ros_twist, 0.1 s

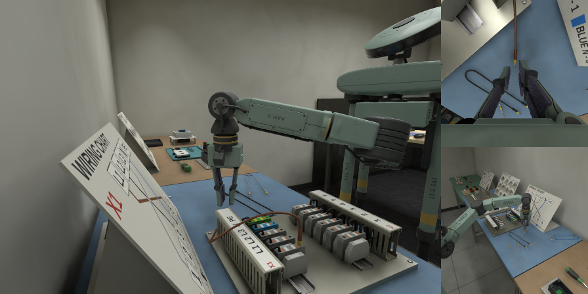R 768 -237 53, 0 0 -100, 54 -84 0, 16. Base. Camera 1168 170 307, -67 -72 -19, -73 69 -2

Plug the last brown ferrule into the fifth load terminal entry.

twist: {linear: {x: 0.064, y: 0.031, z: -0.080}, angular: {x: 0.00, y: 0.00, z: -0.13}}
gripper: {position: 0.016}
cmd_vel: {linear: {x: 0.000, y: 0.000}, angular: {z: 0.00}}
